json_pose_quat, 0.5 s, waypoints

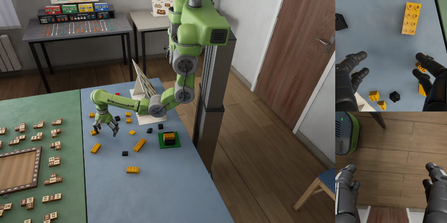R 88 -646 121, 0 0 -100, 38 -93 0, 126, tips 18 -74 147, 18 74 147, -18 74 147, -18 -74 147. L 509 163 83, 0 1 -100, 97 -24 -1, 91, tips 18 54 147, 18 -54 147, -18 -54 147, -18 53 147. Base. Camera 196 1147 1074, -3 -76 -65, -100 2 2
{"right": {"position": [0.088, -0.646, 0.121], "rotation": [0.000, -0.981, -0.192, 0.001], "gripper": 0.126, "thumb": [0.018, -0.074, 0.147], "index": [0.018, 0.074, 0.147], "middle": [-0.018, 0.074, 0.147], "ring": [-0.018, -0.074, 0.147]}, "left": {"position": [0.509, 0.163, 0.083], "rotation": [0.003, -0.788, -0.616, 0.000], "gripper": 0.091, "thumb": [0.018, 0.054, 0.147], "index": [0.018, -0.054, 0.147], "middle": [-0.018, -0.054, 0.147], "ring": [-0.018, 0.053, 0.147]}, "base": [0.000, 0.000, 0.000]}

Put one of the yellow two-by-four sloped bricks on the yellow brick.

{"left": {"position": [0.553, 0.060, 0.065], "rotation": [0.001, -0.978, -0.210, -0.002], "gripper": 0.092, "index": [0.018, -0.053, 0.147], "ring": [-0.018, 0.054, 0.147]}}
